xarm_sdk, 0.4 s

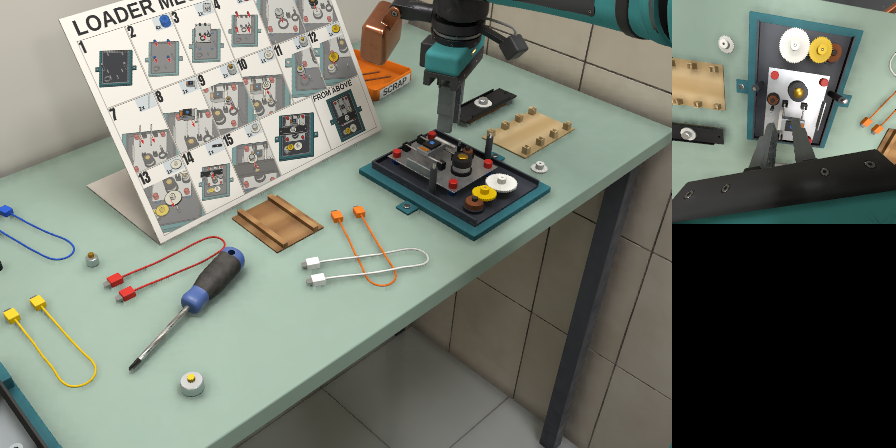R 533 295 938, 0 0 -100, -95 30 0, 21. Base. Camera -414 302 1460, 79 13 -61, 16 -99 0
arm.set_servo_cartesian([532.5, 295.3, 937.9, -179.7, 0.1, -107.6])
arm.set_gripper_position(162)
base.move(0.0, 0.0, 0.0)

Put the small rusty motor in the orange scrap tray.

arm.set_servo_cartesian([533.6, 269.0, 939.5, -179.8, 0.1, -90.7])
